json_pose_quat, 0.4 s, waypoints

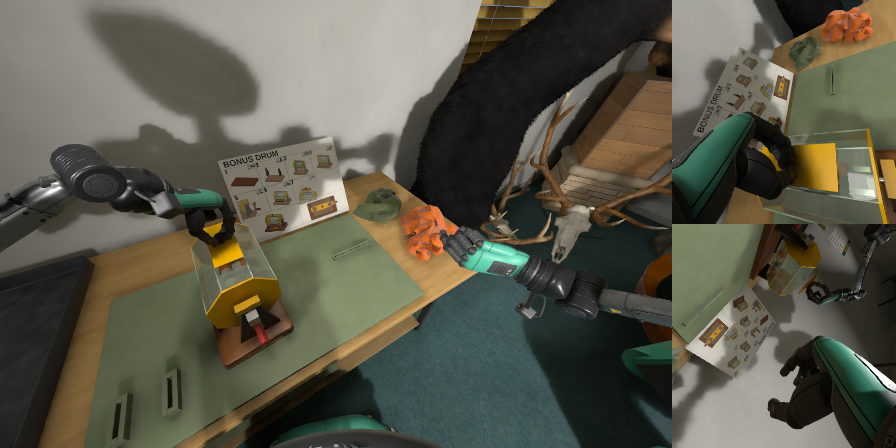R 419 -347 241, 100 6 -2, -6 100 1, 20, tips 15 22 124, 15 71 126, 7 43 74, -10 40 66, -22 39 59. L 463 172 267, -2 1 -100, -80 60 2, 12, tips 16 -33 123, 24 -60 125, 5 -62 125, -11 -43 56, -22 -41 51. Base. Head -9 40. Camera 101 -14 606, 73 -12 -68, -16 -99 1
{"right": {"position": [0.419, -0.347, 0.241], "rotation": [0.700, -0.019, 0.714, 0.025], "gripper": 0.020, "thumb": [0.015, 0.022, 0.124], "index": [0.015, 0.071, 0.126], "middle": [0.007, 0.043, 0.074], "ring": [-0.010, 0.040, 0.066], "little": [-0.022, 0.039, 0.059]}, "left": {"position": [0.463, 0.172, 0.267], "rotation": [0.004, 0.448, -0.894, -0.010], "gripper": 0.012, "thumb": [0.016, -0.033, 0.123], "index": [0.024, -0.060, 0.125], "middle": [0.005, -0.062, 0.125], "ring": [-0.011, -0.043, 0.056], "little": [-0.022, -0.041, 0.051]}, "base": [0.000, 0.000, 0.000], "head": [-0.164, 0.705]}

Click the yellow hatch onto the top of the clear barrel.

{"right": {"index": [0.015, 0.072, 0.125], "middle": [0.007, 0.044, 0.073], "ring": [-0.010, 0.041, 0.065]}, "left": {"position": [0.462, 0.175, 0.253], "rotation": [0.001, 0.448, -0.894, 0.008], "gripper": 0.000, "thumb": [0.017, -0.054, 0.115], "index": [0.022, -0.049, 0.121], "middle": [0.005, -0.050, 0.119], "little": [-0.021, -0.041, 0.050]}, "head": [-0.162, 0.705]}
